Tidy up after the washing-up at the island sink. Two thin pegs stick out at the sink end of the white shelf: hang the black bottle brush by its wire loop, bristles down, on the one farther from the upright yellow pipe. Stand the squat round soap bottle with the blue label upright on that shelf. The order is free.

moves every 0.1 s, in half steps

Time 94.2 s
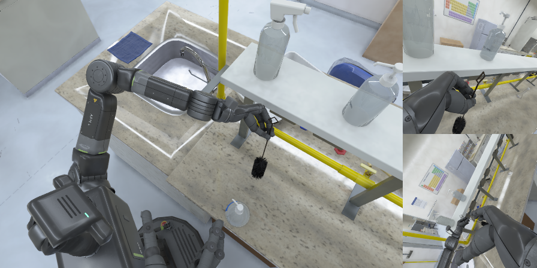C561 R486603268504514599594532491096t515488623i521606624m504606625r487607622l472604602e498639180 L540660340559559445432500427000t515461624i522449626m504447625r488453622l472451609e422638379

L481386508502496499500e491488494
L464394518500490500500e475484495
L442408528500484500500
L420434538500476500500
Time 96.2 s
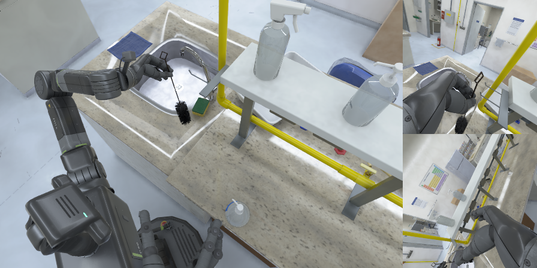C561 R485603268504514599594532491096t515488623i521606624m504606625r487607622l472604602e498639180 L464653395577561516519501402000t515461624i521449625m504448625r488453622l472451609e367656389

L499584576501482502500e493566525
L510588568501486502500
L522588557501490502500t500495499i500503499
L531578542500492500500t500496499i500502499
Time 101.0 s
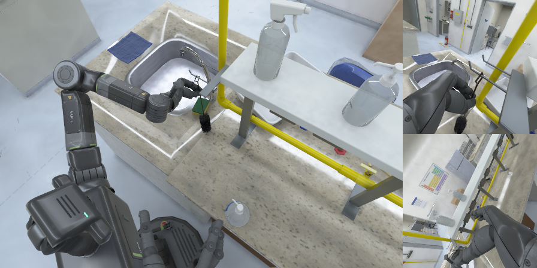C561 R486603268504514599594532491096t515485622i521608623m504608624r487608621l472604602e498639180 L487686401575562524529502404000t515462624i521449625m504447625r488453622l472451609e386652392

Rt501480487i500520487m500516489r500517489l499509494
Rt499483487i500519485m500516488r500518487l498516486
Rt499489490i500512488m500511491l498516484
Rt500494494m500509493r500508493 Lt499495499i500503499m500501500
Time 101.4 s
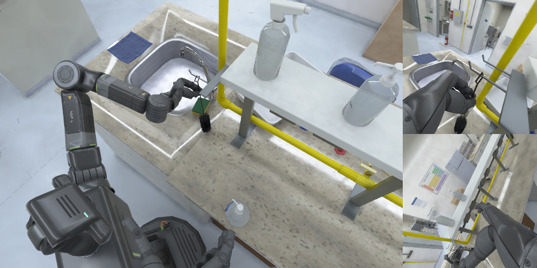C561 R486603268504514599594532491096t514465608i521628608m504626611r487626608l471619590e498639180 L487686401575562524529502404000t515462624i521449625m504447625r488453622l472451609e386652392

Rr500505496
Rr500504497l499504496
R506506501l499504496 Lt500498499i500502499
R514520503498496497500 L502500499t501500500i499500500m500500499
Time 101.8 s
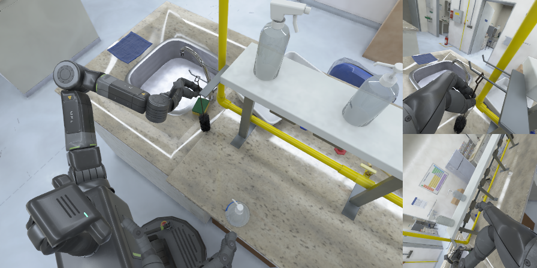C561 R486604268504515599594532491096t515464606i521629607m504631608r487631605l470624585e499639179 L487686401575562524529502404000t515462624i521449625m504447625r488453622l472451609e386652392

R528540505495492496500t500501501i500499501m500499501r500499501l500501499 L502502499t500501500i500499500m500499500r500499500l500499500
R542562508493490493500 L502502499501500502500t500502500i500498500m500498500r500498500l500498500
R553580510489488491500t500502501m500499500r500498501l500500501 Lt500503500i500498500m500497500r500497500l500497500
R558594511488484489500t500505504i500498502m500498501r500499501 Lt500503500i500497500m500497500r500496500l500496500
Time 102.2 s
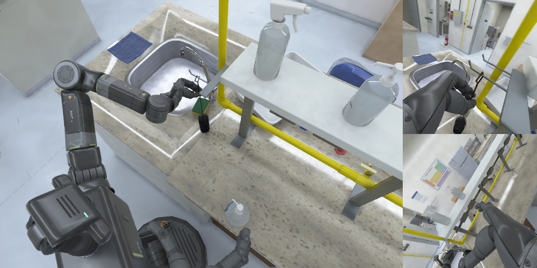C561 R494617270498520598596526497096t515465607i521628608m504629609r487629606l470624585e503649175 L487687401575562524529502404003t515464625i521447626m503445625r488451622l472449609e386651392

R560600512488482489500t500502501i500499500r500498501 L495496496t500508500i500489500m500491500r500489500l499488500
R560604512487484487500t500506504i500497502m500497501r500499501e504582453 L480492492t500513500i500484500m500486500r500477501l499481500
R557602512487484487500t500499499i500500501m500501500r500498501l500499501 L456486489t500517500i500481500m500483500r500477500l500481500
R552604513488484489500t500505504i500497503m500499501r500499501 L429480486t500515500i500484500m500485500l501481500e440546508
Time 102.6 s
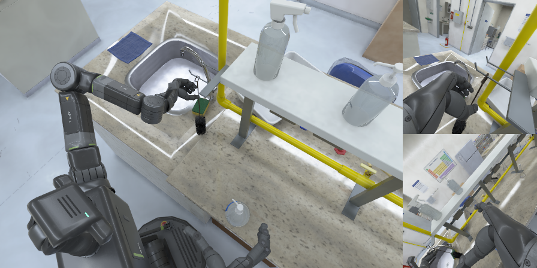C561 R505638273488529595598518507096t515469610i521627610m504628610r487628607l470623586e505665167 L481685399575562524529502404034t515478625i521429626m503429625r488429622l471430609e382653392

R551604514488484489500t500498499i500500501r500499502l500501500 L408474483t500508500r500490499
R549606515488486489500t500503502i500497502m500498501r500499501l501500501 L395470485
R548608513489486488500t500508505i500494503m500496502r500498501l501499502 L394470488
R545608513490486490500t500499500i500499501m500501500r500499501 L401472490
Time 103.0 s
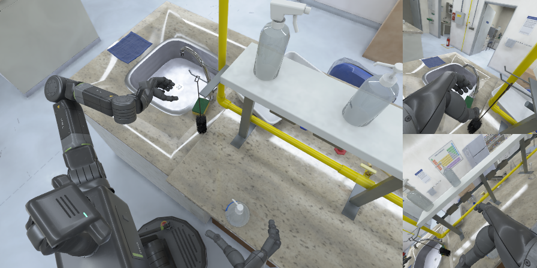C561 R514660275481538591598511516096t515474614i521622613m504625612r488626608l470622587e502678160 L461679396575562524529502404046t515484625i521422626m503423625r488422622l472420609e367670393

R545608513489488491500t500502502i500497502m500499501r500499501l501498502 L419478492
R545610513489488491500t500495497i500502499m500500501 L441482495
R544612511489488491500t499500500i500499501m500499501r500499501 L467490498
R540612509492488491500t500505503i500496502m500497501r500499501 L488496501
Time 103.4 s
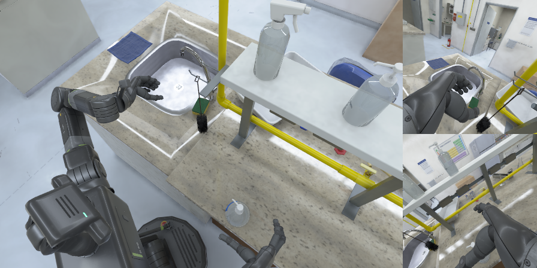C561 R522682277475546585597507525096t515471613i521623613m504625612r488625609l471619591e499684156 L450676395575562524529502404046t515484625i521422626m503423625r488422622l472420609e362684394

R536612509492490491500t500499499i500501500m501500500r500499501l500501499
R531614510493490493500t500503502i500498501m500498501
R527616511491492494500t500497498i500502499m500500501r500499501
R523618509491492494500t500500501i500499501m499500500e510514508
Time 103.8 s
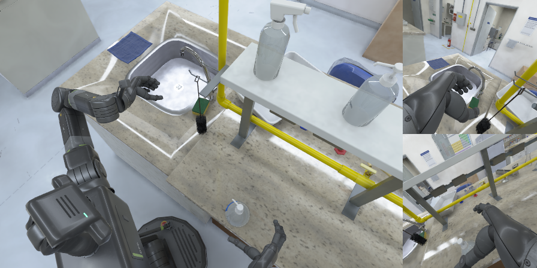C561 R528706279472551581595503531096t515473614i521621614m504624613r488624610l471619590e499689156 L450677395575562524529502404046t515484625i521422626m503423625r488422622l472420609e362685394

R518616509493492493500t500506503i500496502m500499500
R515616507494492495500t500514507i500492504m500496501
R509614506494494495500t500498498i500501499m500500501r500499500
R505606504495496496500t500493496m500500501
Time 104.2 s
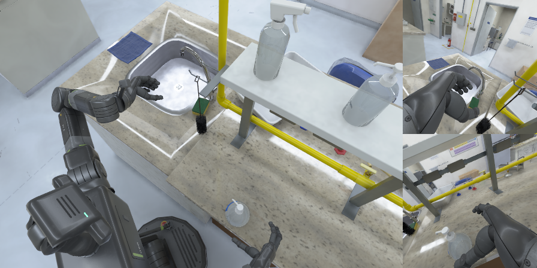C561 R530729280470556577593501536096t515478617i521618616m504622614r488623611l471619590e501693158 L450677396575562524529502404046t515484625i521422626m503423625r488422622l472420609e362685394

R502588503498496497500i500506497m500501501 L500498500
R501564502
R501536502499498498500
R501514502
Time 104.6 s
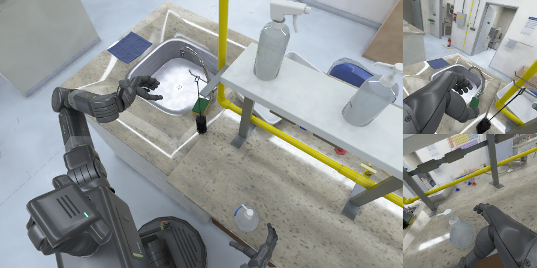C561 R530741281469557576593500538096t515471613i521622613m504623615r488623611l471619590e503698160 L450676396575562524529502404046t515484625i521422626m503423625r488422622l472420609e362685394

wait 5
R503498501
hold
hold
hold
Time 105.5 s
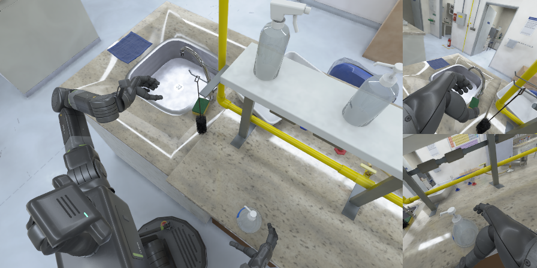C561 R530741281469557576593500538096t515471613i521622613m504623615r488623611l471619590e503698161 L450676396575562524529502404046t515484625i521422626m503423625r488422622l472420609e362685394

R511506502t500498499i500501499m500501499r500501499l500501499
R521514505500502500500
R532528515
R533540526t500502501i500498502m500497502r500498502l501497503
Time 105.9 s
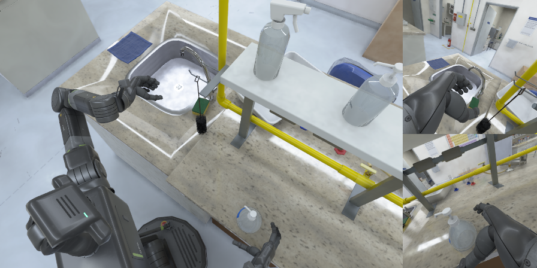C561 R534744283470557576593500537096t515470612i521623613m504624614r488624610l471620589e505699163 L450676396575562524529502404046t515484625i521422626m503423625r488422622l472420609e362685394

R520546540498500501500t500505503i500496504m500495504r500496503l501495505
R501546550t500507504i500493505m500493505r500494505
R490538548t500510506i500494504r500491507l500495504
R486530539t500508505i500493504m500493504r500494504l500493506
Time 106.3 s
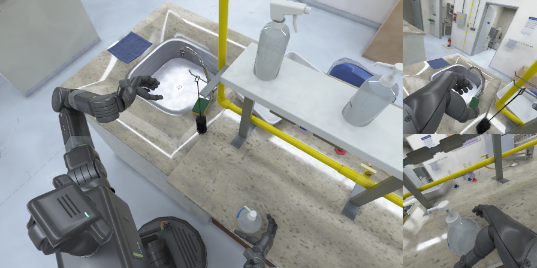C561 R535753292469557576593501537096t515478617i521616618m504617619r488616616l472613596e510708171 L450677396575562524529502404046t515484625i521422626m503423625r488422622l472420609e362685394

R489520530t500506504i500495503r500495503l500495504
R491516523t500504503i500495503m500496503r500494503l500495504
R496510512t500504503i500496503m500496503r500496503l500496503
Rt500499500i500496503m500496503r500496502
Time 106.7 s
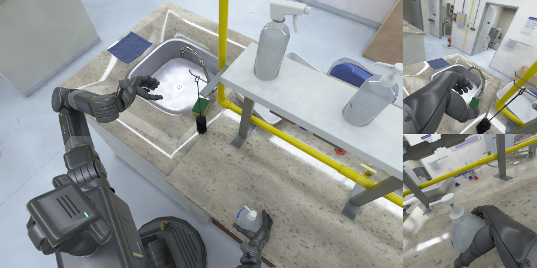C561 R533756296469557576593501537096t515484622i521611622m504611623r488610620l472607600e511714175 L450676396575562524529502404046t515484625i521422626m503423625r488422622l472420609e362685394

Rt500503501i500499501m500499500r500498501
Rt500510503i500496501m500498500r500495502l500496502
Rt500505502i500495502m500498501r500499501l500497502
Rt500504502i500494502m500496502r500496501l500496502
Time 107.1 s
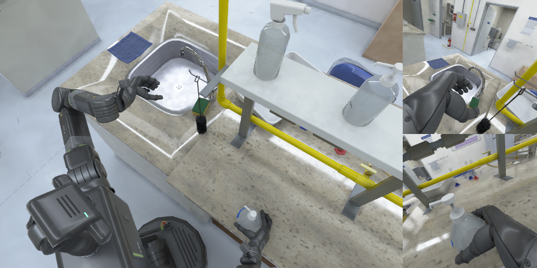C561 R533756296469557576593501537096t515489623i521605624m504608624r488607621l472604603e511714175 L450676396575562524529502404046t515484625i521422626m503423625r488422622l472420609e362685394

Rt500497499i501500500r500495500l500499501
Rm500496501l500499501
Rm500496500r500495500
Ri500502499m500494500r500495500l500499501
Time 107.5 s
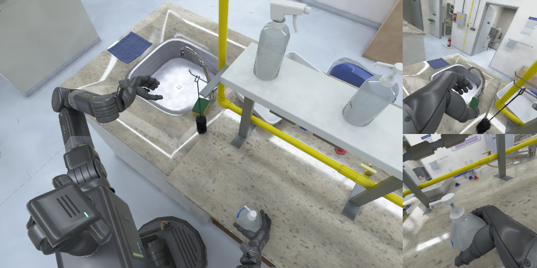C561 R533756296469557576593501537096t515487622i522605624m504603625r488601621l472602603e511714175 L450676396575562524529502404046t515484625i521422626m503423625r488422622l472420609e362685394

Rm500495500r500495500
Rm500494501r500495500l500497501
Rt500510503m500499501r500501500
Rt500521504i499494502m500496500
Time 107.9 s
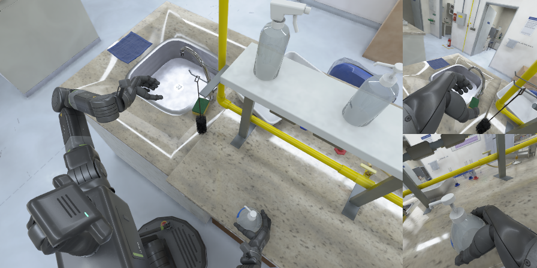C561 R533756296469557576593501537096t515489623i521606624m504600626r488598621l472597606e511714175 L450677396575562524529502404046t515484625i521422626m503423625r488422622l472420609e362685394

Rt501531504i499488503m500493500
Rt501533502i499486503m500489500r500497501
Rt500529502m500486501r500492501
Rt500529500i500488503m500483500l500501499
Ri500489503
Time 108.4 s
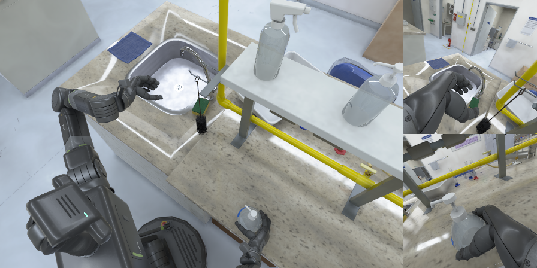C561 R533756296469558576593500537091t516495625i521601625m504601625r487598622l473595607e510714174 L450676396575562524529502404046t515484625i521422626m503423625r488422621l472420609e362685394

R502498499
R502490499
R502478499t500532501i499490502m500486500
R501462502
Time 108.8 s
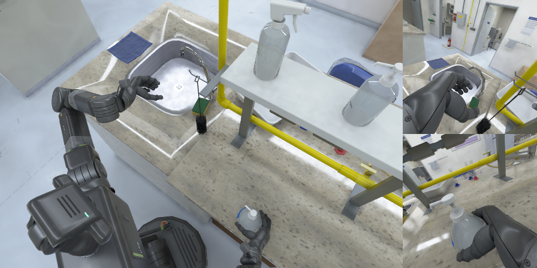C561 R533754296469558576593501537091t514494624i521600626m503600625r487597622l473594607e511713174 L450677396575562524529502404046t515484625i521422626m503423625r488422622l472420609e362685394

R500452500
R499454498
R501462497
R502478499
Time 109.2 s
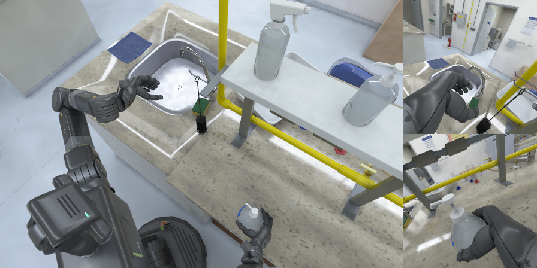C561 R533746296469558576593501537091t514494624i521600626m503600625r487597622l473594607e511709173 L450676396575562524529502404046t515484625i521422626m503423625r488422622l472420609e362685394

hold
hold
R501484504
R502466511500502500500t503531501m501486500
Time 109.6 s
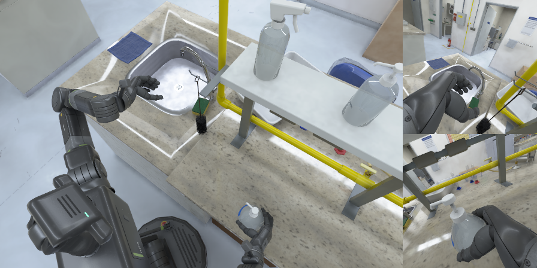C561 R533745296469557576593501537091t513494624i521600626m503600625r487597622l473594607e512708174 L450677396575562524529502404046t515484625i521422626m503423625r488422622l472420609e362685394

R506440520502504499500
R509422528
R512406535500506500500
R513396540500506500500
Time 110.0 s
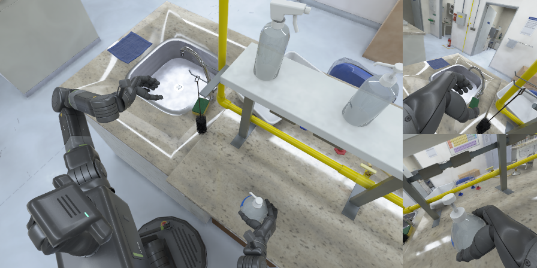C561 R535730302472557577594501534091t514494624i521600626m503600625r487597622l473594607e515704177 L450676396575562524529502404046t515484625i521422626m503423625r488422622l472420609e362685394

R512390543500506500500
R512390543500506500500
R513392540500508500500
R513390540502508499500
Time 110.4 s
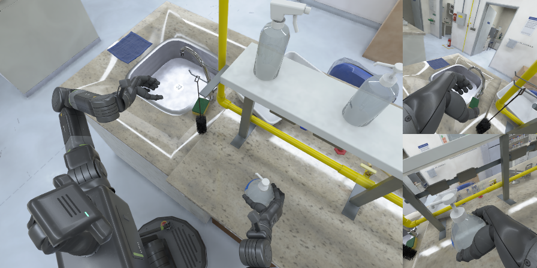C561 R538709311476557578596501529091t514494624i521600626m503600625r487597622l473594607e522698187 L450677396575562524529502404046t515484625i521422626m503423625r488422622l472420609e362685394

R513390540502506499500
R513390540502506499500
R513392540499506498500e518442558
R513390540500508500500e515438560 L501498497
